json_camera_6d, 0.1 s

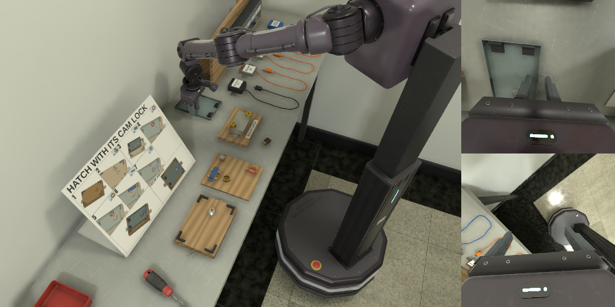R 597 -529 1710, -1 63 78, 60 63 -50, 110. L -142 -172 1602, -1 63 77, -42 70 -58, 28. Base. Camera 2025, 1 -63 -78
{"right": {"position": [0.597, -0.529, 1.710], "rotation": [0.803, -0.458, 0.381, 0.596, 0.626, -0.503], "gripper": 0.110}, "left": {"position": [-0.142, -0.172, 1.602], "rotation": [0.906, 0.332, -0.262, -0.423, 0.698, -0.578], "gripper": 0.028}, "base": [0.000, 0.000, 0.000]}

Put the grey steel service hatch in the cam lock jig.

{"right": {"position": [0.597, -0.529, 1.710], "rotation": [0.803, -0.458, 0.381, 0.596, 0.626, -0.503], "gripper": 0.110}, "left": {"position": [-0.143, -0.170, 1.605], "rotation": [0.906, 0.332, -0.261, -0.422, 0.698, -0.578], "gripper": 0.028}, "base": [0.000, 0.000, 0.000]}
